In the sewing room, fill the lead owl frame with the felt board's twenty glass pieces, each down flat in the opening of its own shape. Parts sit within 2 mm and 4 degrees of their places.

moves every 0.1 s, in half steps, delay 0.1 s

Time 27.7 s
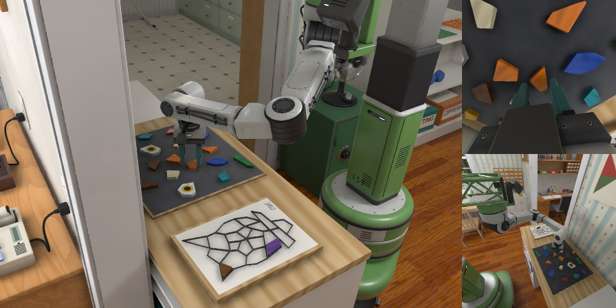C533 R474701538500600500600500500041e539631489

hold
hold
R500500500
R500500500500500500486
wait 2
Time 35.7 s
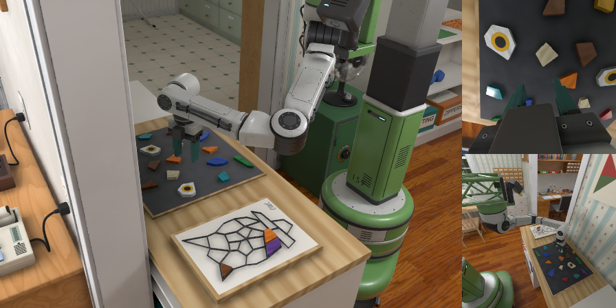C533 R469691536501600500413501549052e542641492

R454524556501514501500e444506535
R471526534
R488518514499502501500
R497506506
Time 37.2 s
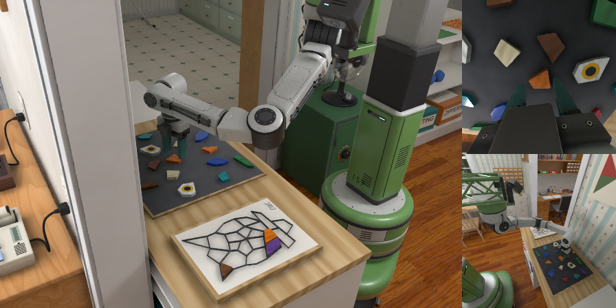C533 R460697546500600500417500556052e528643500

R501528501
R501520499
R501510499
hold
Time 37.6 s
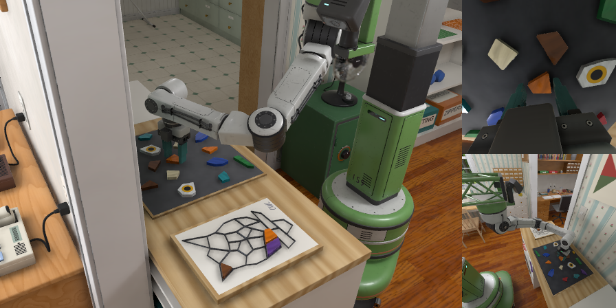C533 R461702546500600500417500556052e529645500

hold
R500500500500502500485
hold
hold
hold
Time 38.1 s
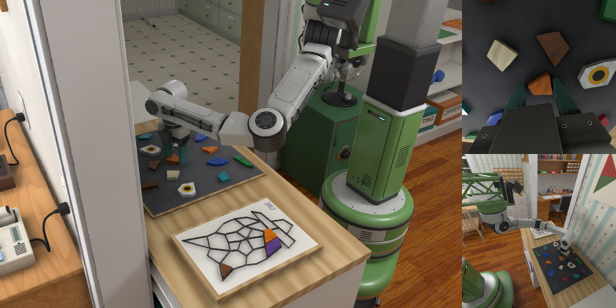C533 R461702546500600500418500557052e529645500

hold
hold
hold
R500498500500500500494
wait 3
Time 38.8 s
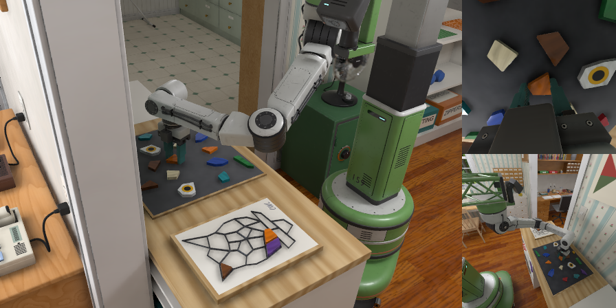C533 R461702546500600500418500557041e529645500

R501486501
R501472499
R504458490500508500500
R509454475500522500500e510466476
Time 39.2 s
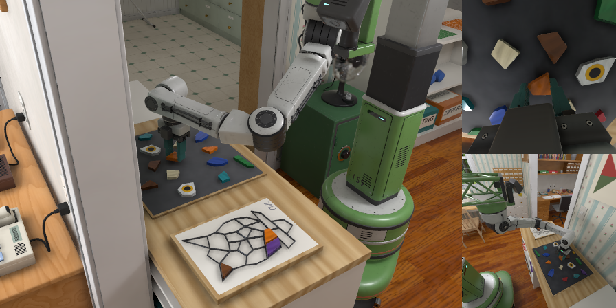C533 R461697546500600500419500559041e529643499

R518460449500542500500e527462465
R526474427500560500500e546464458
R534486409501576499500e563468456
R537494397501588499500e570468457
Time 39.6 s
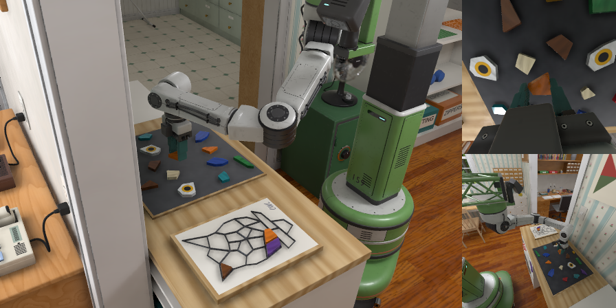C533 R466691531500600500450500586041e538636491

R538498390500592500500e571468461
R538500390500592500500e573468466
R538500390500592500500e570468471
R540500392499594499500e564470477
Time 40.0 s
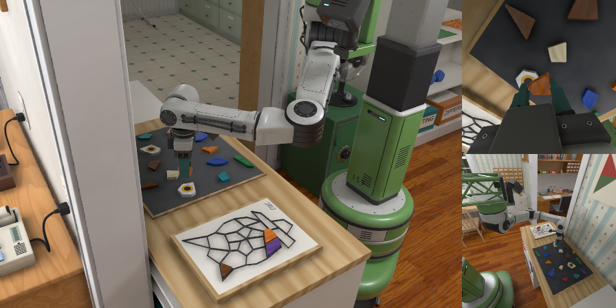C533 R474691508500600501515499599041e553629484

R540498392497594500500e558474482
R538500390499594501500e555474485
R538498393500592500500
R538498396500590500500
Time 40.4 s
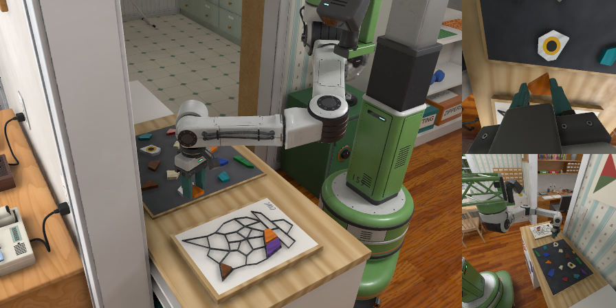C533 R483691485500600500574500567041e565624480

R537498397500588500500
R537500394500588500500
R538500396500590500500e521484496
R537502397499590501500e513484496
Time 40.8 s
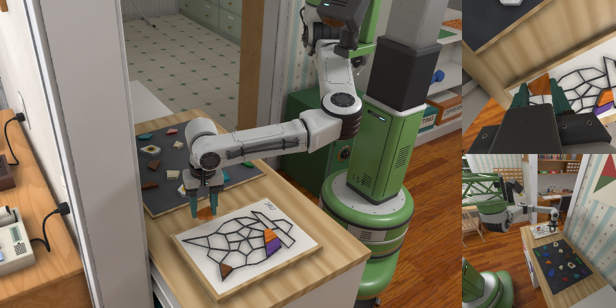C533 R491691463500600501600500509041e570621479

R534504403499584501500
R531510411499576501500
R525518434497558500500
R515522458497538500500
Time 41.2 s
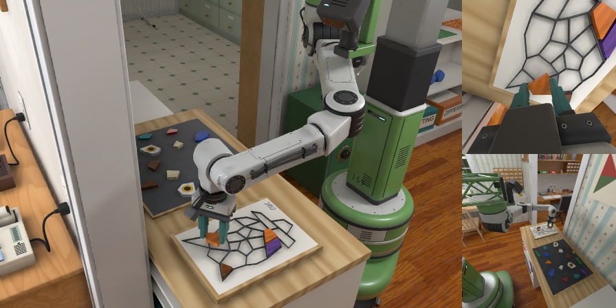C533 R497694444500600500590500457041e571621479

R506516480500520500500
R503506492500508500500
hold
hold
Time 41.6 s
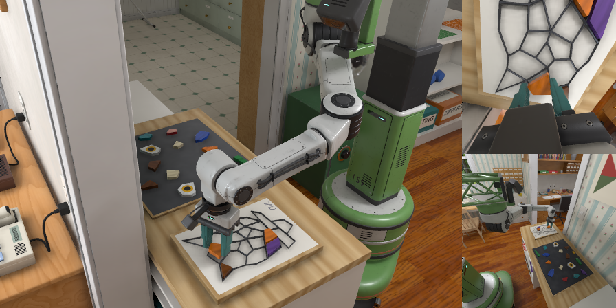C533 R498696441500600500586500448041e570622480

hold
hold
R500498503
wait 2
R499508501
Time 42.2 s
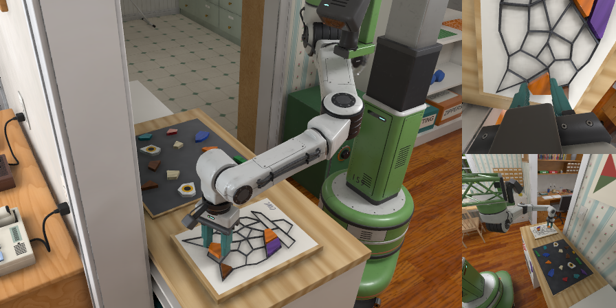C533 R498696442500600500586500448041e570622480

R499514501
R500516500
R500514500500500500510
R500510500500500500506
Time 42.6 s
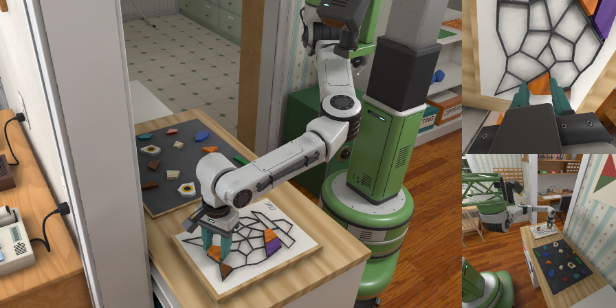C533 R498699441500600500586500449041e569624480

hold
hold
hold
hold
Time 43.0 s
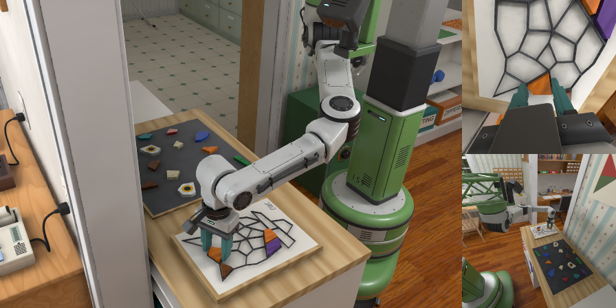C533 R498699442500600500586500448047e569624480

hold
hold
R500488500
R500476503500498500494
R493466510500490500500e501478496
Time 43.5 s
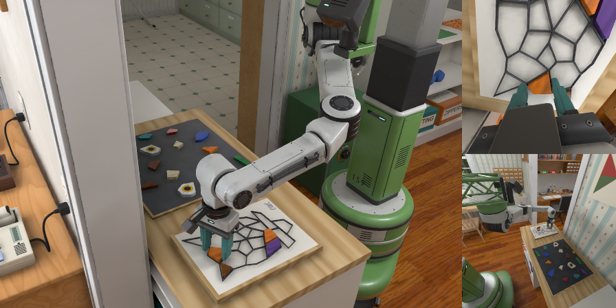C533 R498698442500600500586500449047e569624480

R483466522500478500500e499474496
R467472543500458500500
R452482563500438500500
R441490580500422500500
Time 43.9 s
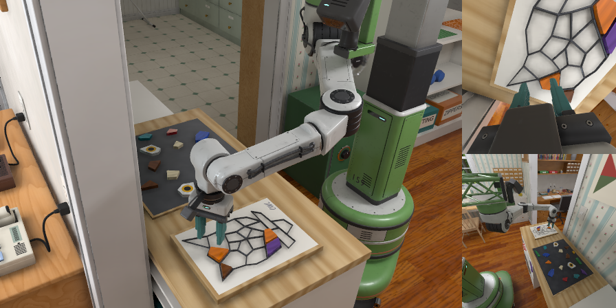C533 R491691450500600500597500476041e568620479

R435496588500412500500e460506505
R431500592501406499500e452506508
R428500595501404501500e442508509
R428500595500404500500e440510513
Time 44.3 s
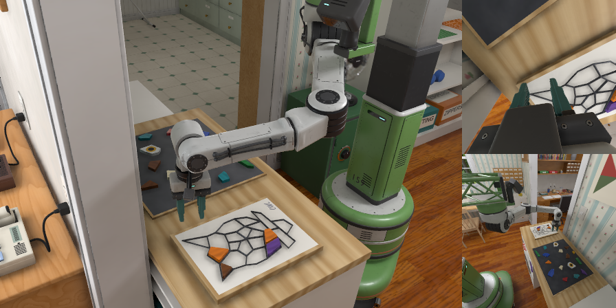C533 R477691469500600500591500541041e558621481

R428498595500402500500e435508516
R428500595500402500500e430508520
R428500595500402500500e429510525
R428500595501402501500e427510529
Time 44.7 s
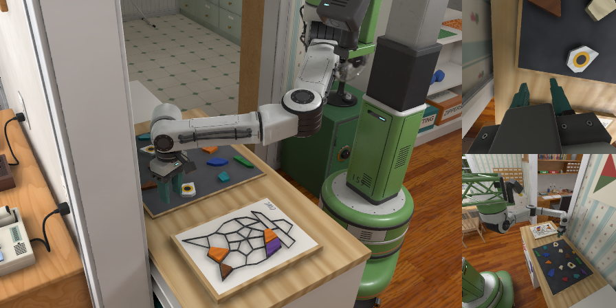C533 R461691490500600500542500591041e543623485

R429502594501404501500
R435506585500412500500
R445516576500424500500
R460522553500444500500
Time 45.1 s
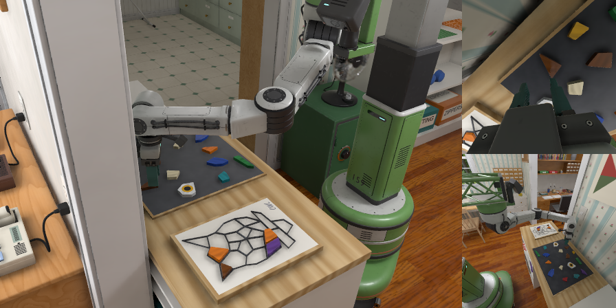C533 R448693508500600500479500598041e528627493

R474526534500464500500
R488520517500482500500
hold
hold
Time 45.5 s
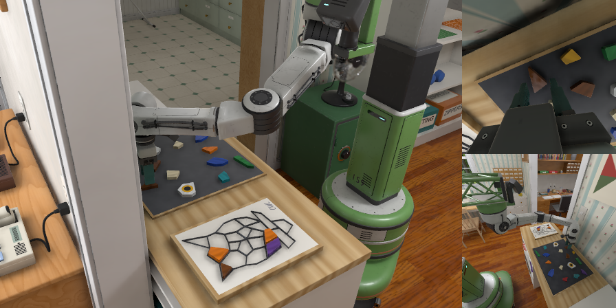C533 R444697512501600500463500593041e524629496

R500512500
R500524500e500506503
R500526500
R500518500
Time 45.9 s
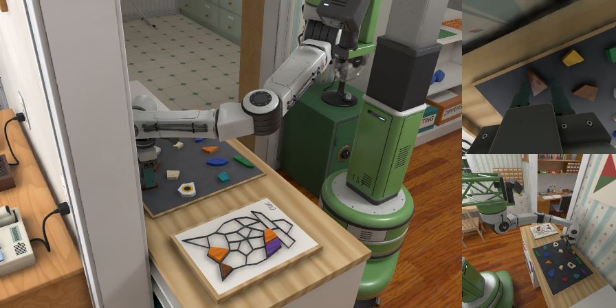C533 R444701512500600500463500593041e524630497

R500512500
hold
hold
R500498500500502500485
hold
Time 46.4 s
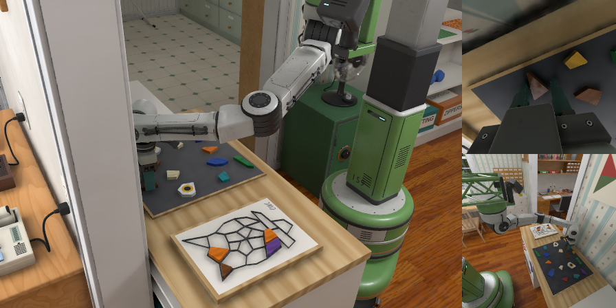C533 R444702512500600500463500593041e524631497

hold
hold
hold
hold
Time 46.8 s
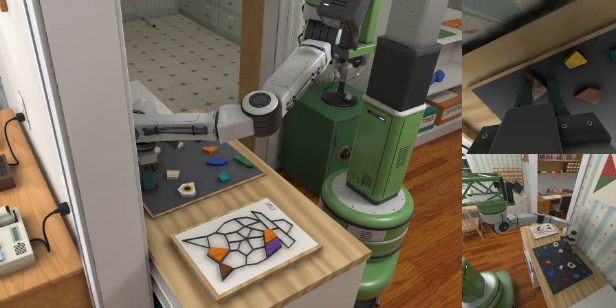C533 R444702512501600500464500593031e524631497

hold
R501498501499500501494
hold
hold
hold
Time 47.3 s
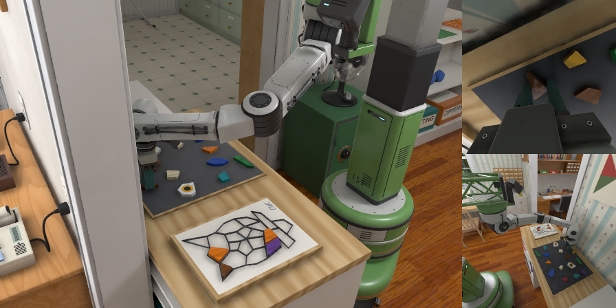C533 R444702512500600499464500593030e524631497

hold
R500486500
R501472499
R507458490500502500500
R516454479501506499500
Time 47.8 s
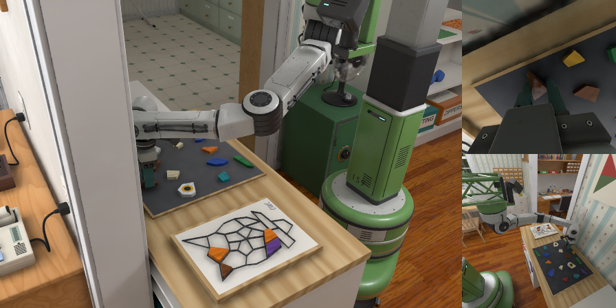C533 R444699512500600499464501593030e525630496

R532460458501514499500
R545472440500522500500e549482467
R558486422500526500500e564484463
R565496412500530500500e571488464
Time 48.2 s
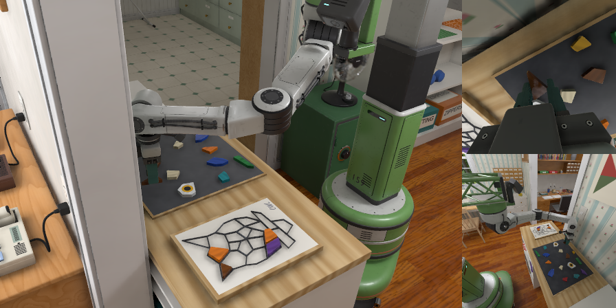C533 R452691502500600500475500597030e535625489

R568500406500532500500e573492468
R569500408500532500500e570496474
R569500408501530499500e567498480
R568500409500530500500e561494482
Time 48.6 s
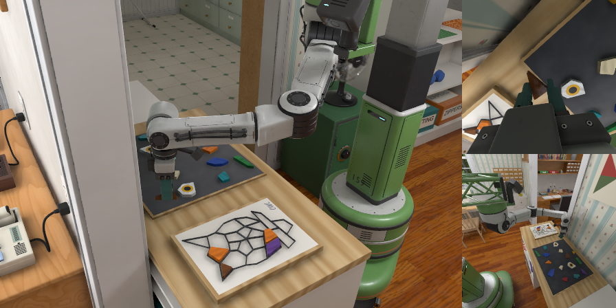C533 R466691482500600500498500600030e550624483

R568500409499532499500e558492485
R568500409499532499500e554496489
R561506416500528500500e543498492
R550512429500524500500e535498496
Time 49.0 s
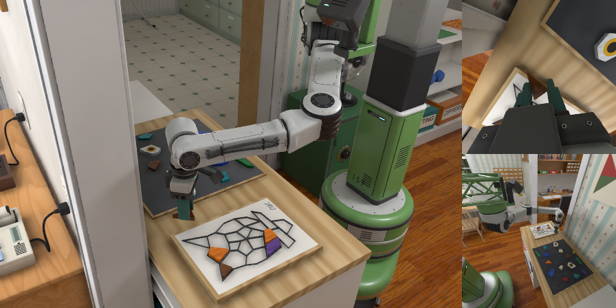C533 R481691463500600500521500598030e562623481

R537518450500518500500
R523520469500510500500
R512514486
R504504496497502500500
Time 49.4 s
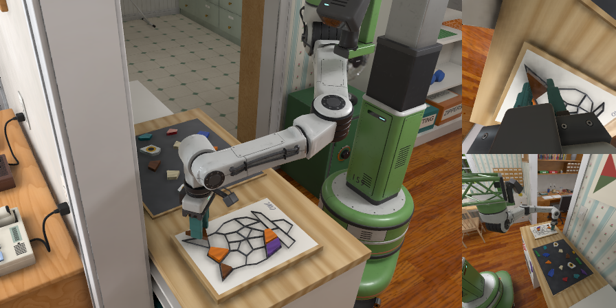C533 R487695453500600501532499595030e564625481

R500500500
R499500501500500500500
hold
hold
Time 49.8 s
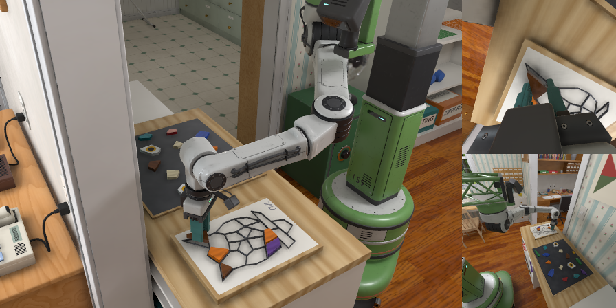C533 R488696453500600500532500595030e565625481

R500506500
R500514500
R500516500
R500514500500500500510
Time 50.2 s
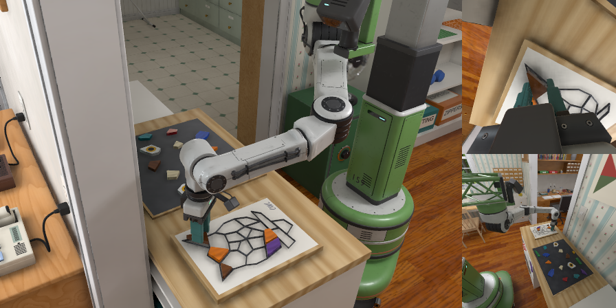C533 R488698453500600500532500595030e564626481

R500508500500500500506
hold
hold
hold
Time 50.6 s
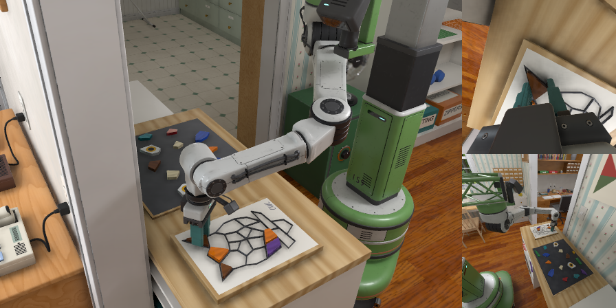C533 R488699453500600500532500595036e564627481

hold
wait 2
R501488501
R500476503500500500540
R493468510500498500540
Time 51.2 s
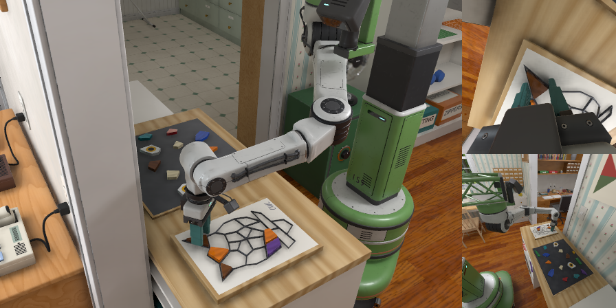C533 R488697453500600500532500595036e564626481

R481468524500494500540
R463474550500490500540e483484500
R448482573500486500537e469490502
R434490592500484500500e453496506
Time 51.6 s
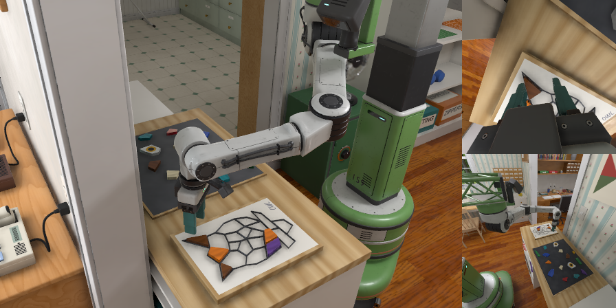C533 R482692461500600500527500596055e563623481

R428496604500480500500
R422498609500480500500
R422500609500480500500
R422500609500478500500e420504527
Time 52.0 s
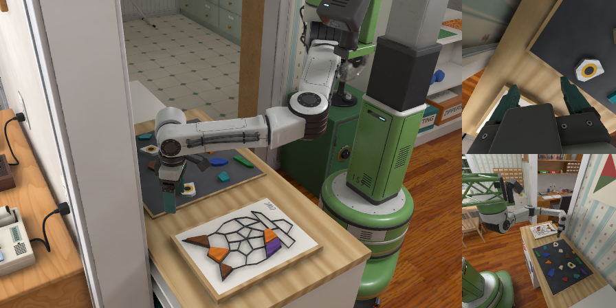C533 R464691485500600499511501599079e547625484

R424500611501478501500e419502531
R422498609501480501500e415502538
R422500609501480499500e412502547
R422500609500480500500e410502554
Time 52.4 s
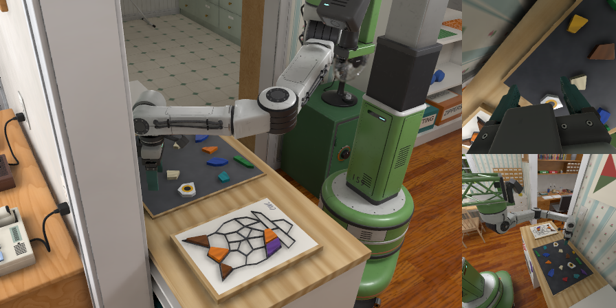C533 R450691506500600500497500600079e533625490

R422498609500478500500e412500561
R422498609501478501500e413500568
R424502608501480501500e418500574
R431510598499482501500
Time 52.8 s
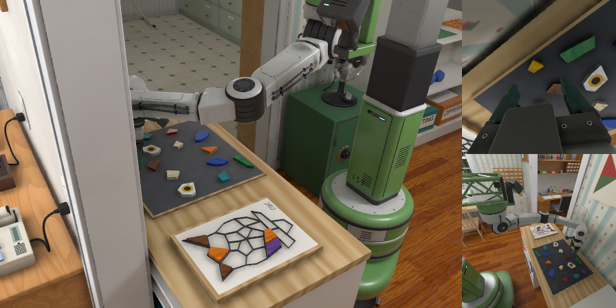C533 R431691532500600501480500598079e509625507

R441516583499484501500
R458522560500488500500
R474526536
R488518517500498503500
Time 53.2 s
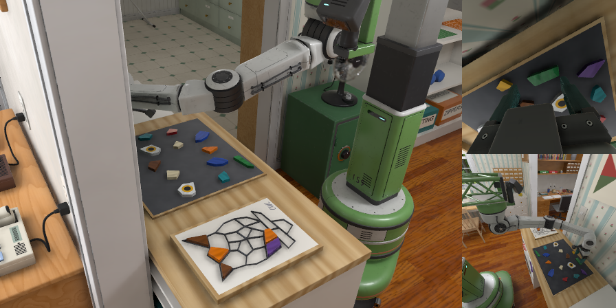C533 R422695545501600500471500596079e500626518

hold
hold
R500498500500500500500
hold
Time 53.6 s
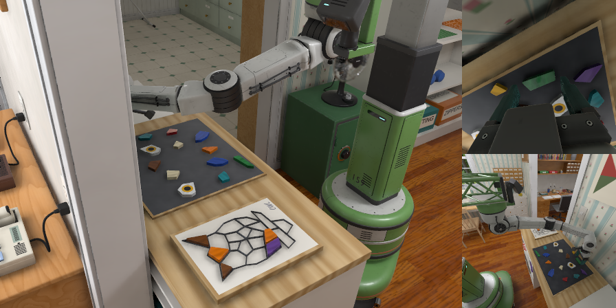C533 R421697546500600500471500596079e499627520

R500500500
R500514497
R499526499
R500526500
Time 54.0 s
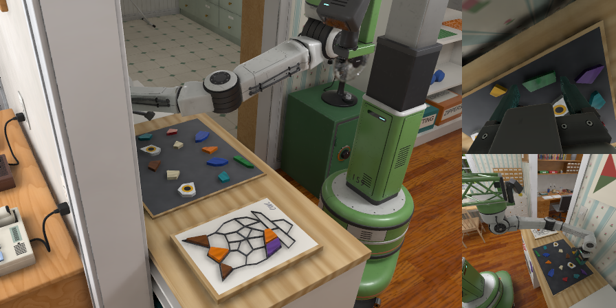C533 R421700546500600500471500596079e499629521

R500518500
R500510500
hold
R501500501
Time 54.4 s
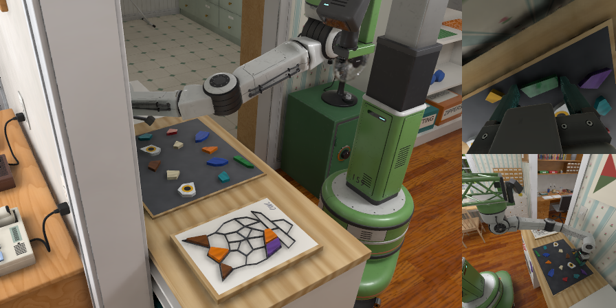C533 R421702546500600500471500596079e499630522

R500500500500500500485
hold
R500498500
hold
hold
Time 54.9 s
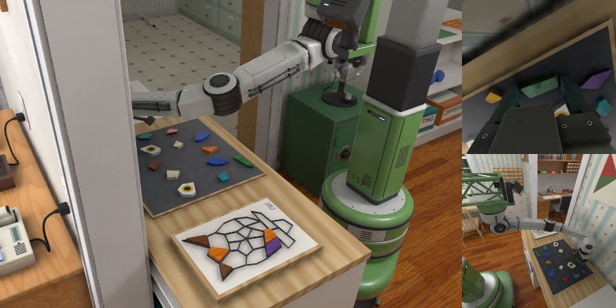C533 R421702546500600500471500596073e499630522

hold
hold
R501500501500500500493
R501500501500500500504
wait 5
R500486500
R501470499
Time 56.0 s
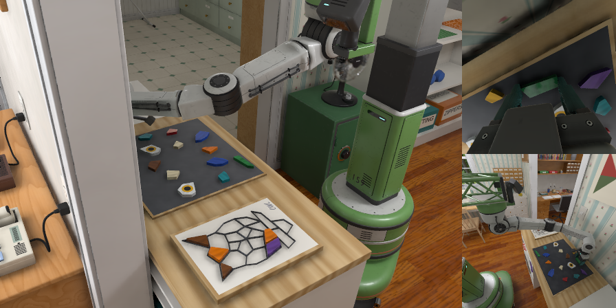C533 R421702546500600500471500596068e499630522

R510456490e507474476
R524454482
R547460465500498500500
R569474450
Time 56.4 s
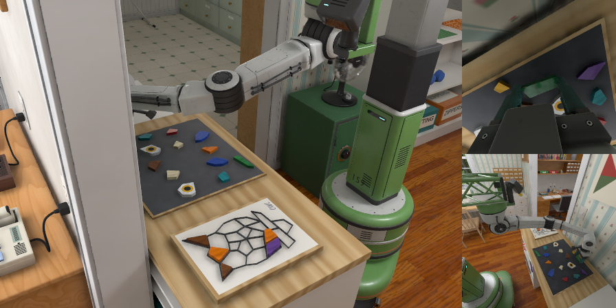C533 R424693543499600500471500596068e504626514

R586486436501498499500e577500419
R599496429e593504418
R603500425500498497500e597504425
R604500424e604506432
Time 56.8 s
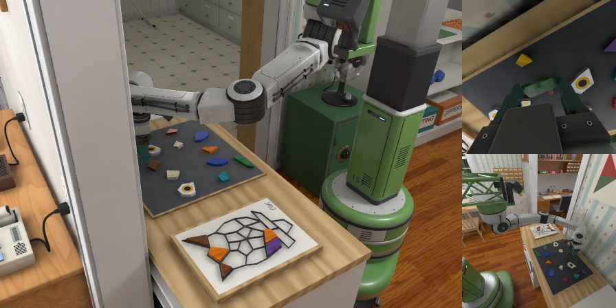C533 R443691529499600500469500595068e522627497

R603500425500498500500e607506441
R604500424500496500500e611504448
R604500424e611500456
R604500424500498497500e615498463
